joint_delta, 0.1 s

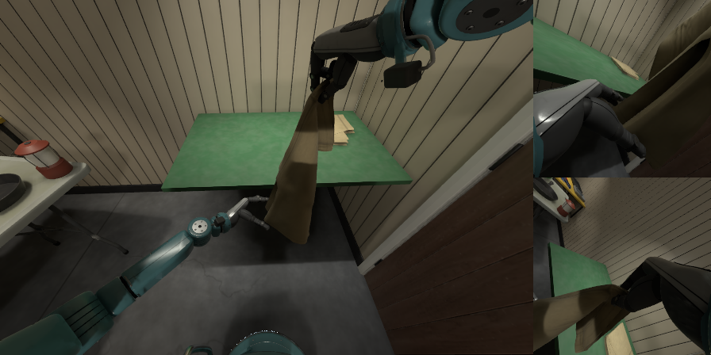R joints 144 45 -111 117 82 -44 36, 510 -102 436, 42 5 -91, 66 67 34, 0, tips 15 37 125, 17 52 126, 6 45 62. L joints 27 25 -46 83 109 -19 0, 498 -2 41, -6 -96 -27, -100 7 0, 95, tips 15 8 124, 21 -102 126, 4 -102 125. Torso joints 306. Base. Head 0 45. Camera 150 0 564, 71 0 -71, 0 -100 0

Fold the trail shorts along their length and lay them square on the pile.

R500500501500502500498501t505534483i507467481m500500500 L502483494487493506497499t500500500i500500500m500500500 E499500
